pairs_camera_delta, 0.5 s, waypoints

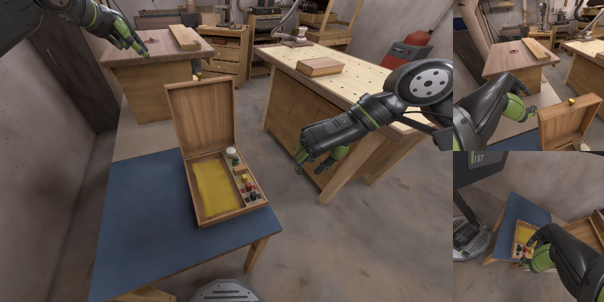R 192 44 388, 0 71 71, -100 1 -1, 15, tips 15 26 124, 15 68 125, 7 44 74, -10 40 66, -21 39 59. L -238 -291 485, 48 37 80, 35 75 -56, 15, tips 15 -26 124, 15 -68 125, 6 -44 74, -10 -40 66, -22 -39 59. Base. Camera 579, 0 -70 -71

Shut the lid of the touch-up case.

R: position x=+1 y=+0 z=+0 grip=+1 thumb thumb_x=+0 thumb_y=+0 thumb_z=+0 index index_x=+0 index_y=+0 index_z=+0 middle middle_x=+0 middle_y=+0 middle_z=+0 ring ring_x=+0 ring_y=+0 ring_z=+0 little little_x=+0 little_y=+0 little_z=+0 | L: position x=+76 y=+1 z=+53 rotation rx=-3.4 ry=-3.4 rz=-7.9 thumb thumb_x=+0 thumb_y=+0 thumb_z=+0 index index_x=+0 index_y=+0 index_z=+0 middle middle_x=+0 middle_y=+0 middle_z=+0 ring ring_x=+0 ring_y=+0 ring_z=+0 little little_x=+0 little_y=+0 little_z=-1 | base forward=+0 left=+0 turn_left=+0.0
